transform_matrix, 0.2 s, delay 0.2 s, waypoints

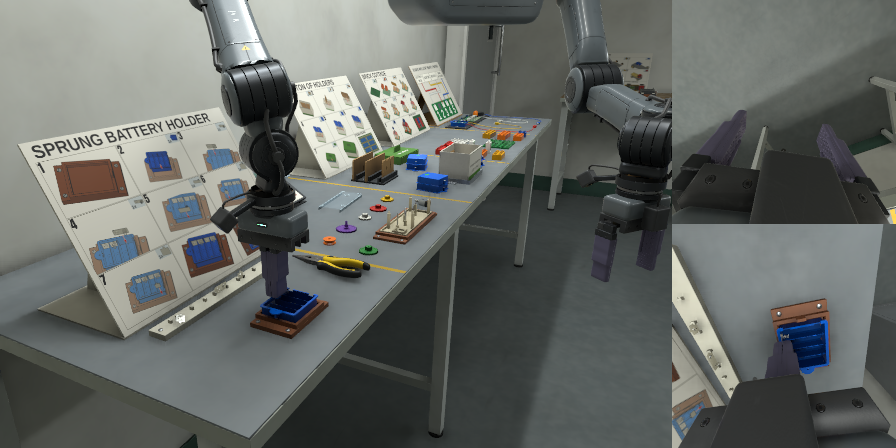R 335 -565 42, 1 0 -100, 79 62 1, 0. L 493 -18 38, 0 0 -100, 0 -100 0, 94. Base. Camera 1026 -761 400, -86 37 -34, 40 92 -1
right matrix: -0.615 0.788 0.007 0.335 0.788 0.615 0.003 -0.565 -0.002 0.007 -1.000 0.042; gripper: 0.000
left matrix: 1.000 0.000 0.000 0.493 0.000 -1.000 0.000 -0.018 0.000 0.000 -1.000 0.038; gripper: 0.094
base: 0.000 0.000 0.000

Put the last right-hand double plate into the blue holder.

right matrix: -0.615 0.788 0.003 0.334 0.788 0.615 0.004 -0.565 0.001 0.005 -1.000 0.042; gripper: 0.014
left matrix: 1.000 0.000 0.000 0.493 0.000 -1.000 0.000 -0.017 0.000 0.000 -1.000 0.038
